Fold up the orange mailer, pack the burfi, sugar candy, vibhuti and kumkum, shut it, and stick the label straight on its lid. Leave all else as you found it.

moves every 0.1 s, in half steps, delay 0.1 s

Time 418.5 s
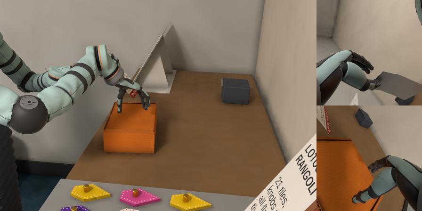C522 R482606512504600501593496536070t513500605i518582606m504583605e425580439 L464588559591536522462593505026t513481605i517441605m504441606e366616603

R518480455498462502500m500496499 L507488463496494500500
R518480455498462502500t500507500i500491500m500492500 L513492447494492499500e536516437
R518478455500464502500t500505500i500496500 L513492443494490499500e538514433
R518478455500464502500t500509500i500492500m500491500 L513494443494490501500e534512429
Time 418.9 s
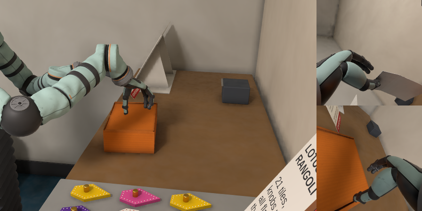C522 R487602502502600501579498561061t513502605i518574605m504577605e425577430 L466586552590536524462593501026t513480605i517441605m504441606e371618595

R518478457498464502500t500510500i500496500m500490500 L513494443494492501500e530508428
R513482467498472502500t500504500i500496500m500495500 L513494443494492501500t499500499e528502430
R503490484500486500500t500503500i500496500m500495500 L513496445494490501500e526500430
Rt500502500i500497500m500499500 L513498445494492501500
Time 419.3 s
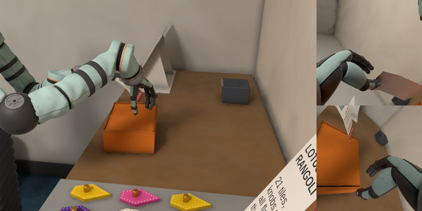C522 R491598493500600500561500579042t513511605i518567606m504566605e425574427 L469585540588538529462592494026t513480605i517441605m504441606e378620579

Rt500514498i500491499m500495499 L513500445494492499500
Rt500501500i500499500m500499500 L513506447494492499500
Rt500499500 L513510447494492501500
L513512449494492501500t501500500e521482446
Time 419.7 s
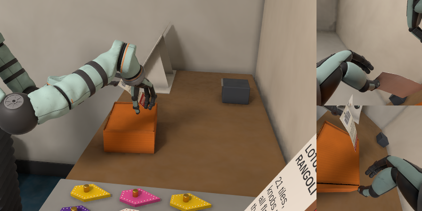C522 R491598493501600500560499580030t513519604i518561605m504563605e425574427 L472586528585540533462592487026t512480604i517441605m504441606e382619564

L513514449492492501500e530474456
L510510461494494501500t501500501e529476470
hold
L498498498500500500500
